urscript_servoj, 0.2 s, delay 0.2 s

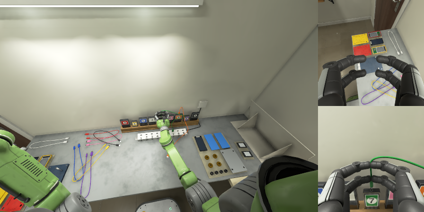R joints -14 -22 53 52 -106 -20 -153, 675 -115 180, 100 -3 -1, -3 -100 0, 0, tips 18 -6 131, 18 5 131, -18 8 131, -18 -7 131. L joints 45 -19 75 83 115 128 -116, 357 592 328, 16 62 -77, 97 -26 0, 20, tips 18 18 131, 18 -18 130, -18 -18 130, -18 18 130. Torso joints 803. Base. Camera 114 -11 804, 71 -11 -69, -15 -99 0
servoj([-0.2528, -0.3791, 0.9218, 0.9057, -1.8421, -0.3469, -2.6785]) # right
rq_move(255) # right
set_thumb([0.018, -0.006, 0.131]) # right
set_index([0.018, 0.005, 0.131]) # right
set_middle([-0.018, 0.008, 0.131]) # right
set_ring([-0.018, -0.007, 0.131]) # right
servoj([0.7914, -0.3289, 1.3021, 1.4489, 2.0126, 2.2270, -2.0235]) # left
rq_move(215) # left
set_thumb([0.018, 0.018, 0.131]) # left
set_index([0.018, -0.018, 0.130]) # left
set_middle([-0.018, -0.018, 0.130]) # left
set_ring([-0.018, 0.018, 0.130]) # left
set_torso([0.803])
set_base([0.000, 0.000, 0.0000])

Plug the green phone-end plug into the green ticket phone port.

servoj([-0.2499, -0.3695, 0.9024, 0.9007, -1.8474, -0.3389, -2.6698]) # right
set_thumb([0.018, -0.001, 0.128]) # right
set_index([0.018, -0.003, 0.126]) # right
set_middle([-0.018, -0.001, 0.126]) # right
set_ring([-0.018, 0.001, 0.126]) # right
set_index([0.018, -0.018, 0.131]) # left
set_middle([-0.018, -0.018, 0.131]) # left
set_ring([-0.018, 0.018, 0.131]) # left
